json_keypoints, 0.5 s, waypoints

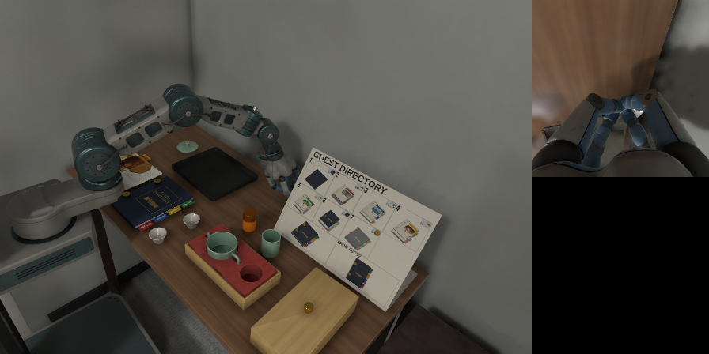R 783 -221 824, 29 -24 -93, 71 -59 38, 0, tips 0 -3 154, 13 0 156, 0 13 157, -14 0 156. Base. Camera -27 -922 1651, 57 58 -59, 75 -66 7
{"arm": {"points": [747.8, -191.3, 934.7, 775.5, -214.8, 819.8, 789.7, -226.6, 827.4], "thumb": [0.0, -3.2, 153.5], "index": [13.0, 0.0, 155.8], "middle": [0.0, 12.6, 156.7], "ring": [-13.5, 0.0, 155.6]}, "base": [0.0, 0.0, 0.000]}

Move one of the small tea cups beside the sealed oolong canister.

{"arm": {"points": [701.9, -174.2, 975.8, 730.3, -198.5, 861.3, 744.4, -210.5, 869.1], "thumb": [0.0, 10.3, 144.3], "index": [-13.8, 0.0, 137.5], "middle": [0.0, -17.4, 134.7], "ring": [13.2, 0.0, 138.0]}, "base": [0.2, 0.0, 0.000]}
